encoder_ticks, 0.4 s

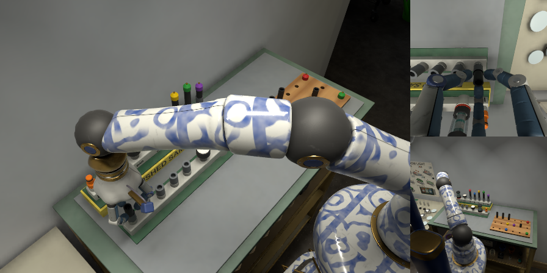R joints -51 53 -16 56 14 72 -28, 499 421 106, 0 0 -100, 41 91 1, 24, tips 0 -21 146, 17 9 146, -17 10 146. Torso joints 525. Base. Camera 123 523 770, 48 -42 -77, -66 -75 -1
1464,2651,1862,2684,2205,2873,1725,24,0,-21,146,17,9,146,-17,10,146,525,0,0,2048

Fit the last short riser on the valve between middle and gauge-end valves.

1465,2643,1862,2677,2203,2887,1726,29,0,-22,147,20,11,147,-20,11,147,525,0,0,2048
